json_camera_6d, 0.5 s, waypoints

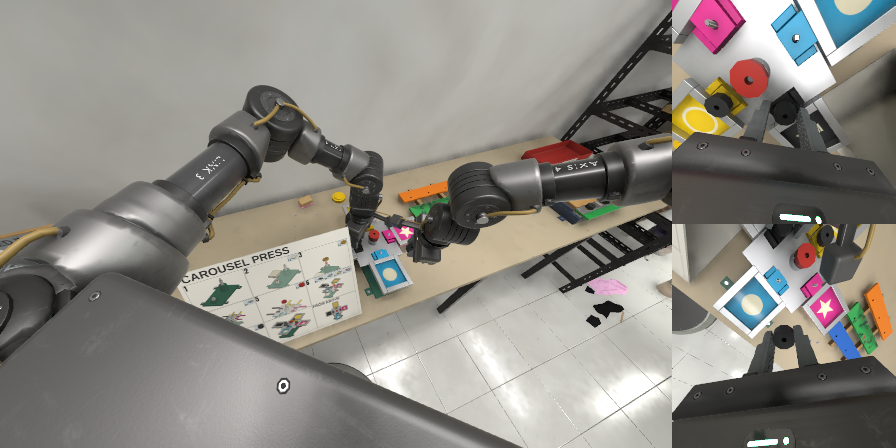R 210 65 617, -3 32 95, 14 -94 32, 27. L 74 54 752, 0 62 78, -53 66 -53, 38. Base. Head 20 52. Camera 729, 0 -62 -78
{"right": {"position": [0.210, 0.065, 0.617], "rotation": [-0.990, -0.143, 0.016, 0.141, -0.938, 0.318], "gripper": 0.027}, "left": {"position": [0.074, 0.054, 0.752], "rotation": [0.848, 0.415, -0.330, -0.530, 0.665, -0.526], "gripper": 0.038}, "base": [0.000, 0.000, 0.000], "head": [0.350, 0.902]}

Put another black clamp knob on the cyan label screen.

{"right": {"position": [0.210, 0.065, 0.617], "rotation": [-0.990, -0.143, 0.017, 0.141, -0.938, 0.318], "gripper": 0.000}, "left": {"position": [0.073, 0.055, 0.752], "rotation": [0.880, -0.374, 0.292, 0.474, 0.689, -0.547], "gripper": 0.038}, "base": [0.000, 0.000, 0.000], "head": [0.348, 0.902]}
